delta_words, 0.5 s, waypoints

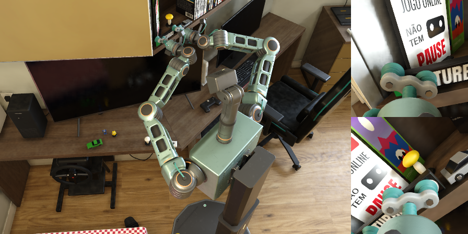R 4 999 1400, -75 1 67, 58 50 64, 0. L -80 998 1306, -74 0 67, 58 50 64, 0. Camera 2515, 0 78 63, 100 0 0

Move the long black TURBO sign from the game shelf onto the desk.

R right 5 up 11 near 6 ccw 1 L right 5 up 10 near 6 tipaway 0
